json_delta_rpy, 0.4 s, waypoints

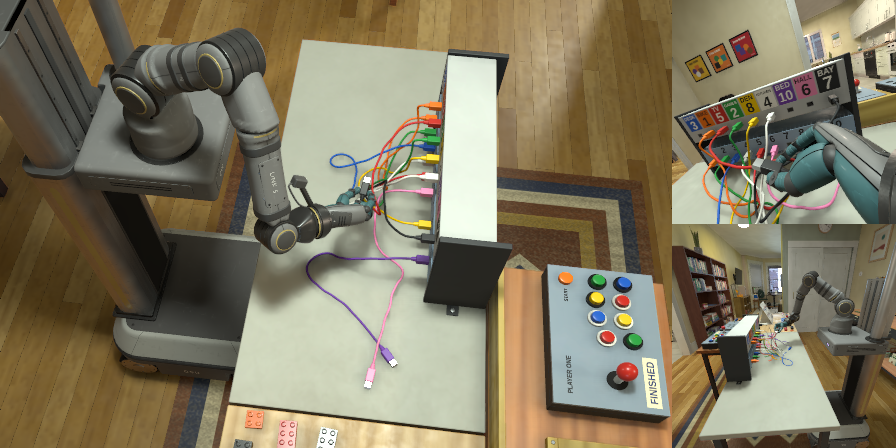R 460 -80 151, 21 88 -42, 97 -23 1, 4, tips 13 27 104, 13 51 105, 5 37 55. Base. Camera 491 -824 1262, -6 51 -86, 99 12 0

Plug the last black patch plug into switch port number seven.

{"arm": {"position": {"x": 30.6, "y": -4.0, "z": 9.4}, "rotation": {"roll": -5.6, "pitch": 1.3, "yaw": -28.0}, "grip": 0.00, "thumb": {"thumb_x": 1.0, "thumb_y": 5.2, "thumb_z": -1.6}, "index": {"index_x": 0.8, "index_y": -5.2, "index_z": -1.7}, "middle": {"middle_x": -0.1, "middle_y": -0.1, "middle_z": 0.7}}, "base": {"forward": 0.1, "left": 0.0, "turn_left": 0.0}}
